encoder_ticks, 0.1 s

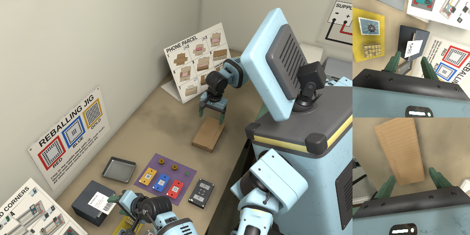R joints 123 14 -93 96 94 -85 -28, 473 3 82, -2 5 -100, 95 33 0, 90. L joints 134 122 -106 132 49 -49 133, 385 578 116, 74 27 -62, 58 21 78, 54. Torso joints 375. Base. Camera -82 732 1017, 51 -47 -72, -67 -74 0
3442,2211,989,3135,3120,1083,1728,90,3568,3435,837,3547,2609,1487,3558,54,375,0,0,2048

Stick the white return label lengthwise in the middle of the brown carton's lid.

3442,2211,989,3134,3120,1083,1728,90,3568,3420,834,3531,2609,1492,3559,54,375,0,0,2048
